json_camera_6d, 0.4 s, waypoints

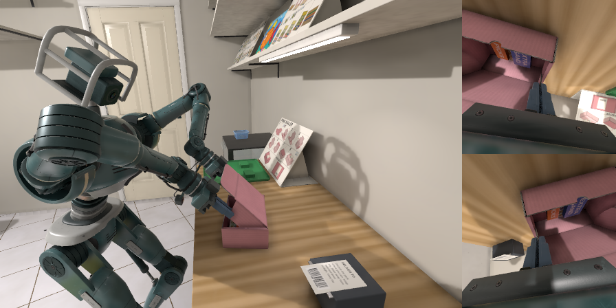R -5 176 698, 73 64 25, 1 -38 92, 3. L 11 116 882, 71 70 9, 11 -24 97, 2. Base. Camera 500, -5 -95 -30
{"right": {"position": [-0.005, 0.176, 0.698], "rotation": [-0.682, 0.672, 0.287, 0.015, -0.380, 0.925], "gripper": 0.003}, "left": {"position": [0.011, 0.116, 0.882], "rotation": [-0.694, 0.677, 0.244, 0.109, -0.236, 0.966], "gripper": 0.002}, "base": [0.000, 0.000, 0.000]}

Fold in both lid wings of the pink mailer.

{"right": {"position": [-0.011, 0.195, 0.700], "rotation": [-0.567, 0.755, 0.330, 0.023, -0.385, 0.922], "gripper": 0.000}, "left": {"position": [0.004, 0.134, 0.890], "rotation": [-0.584, 0.772, 0.252, 0.111, -0.232, 0.966], "gripper": 0.000}, "base": [0.000, 0.000, 0.000]}
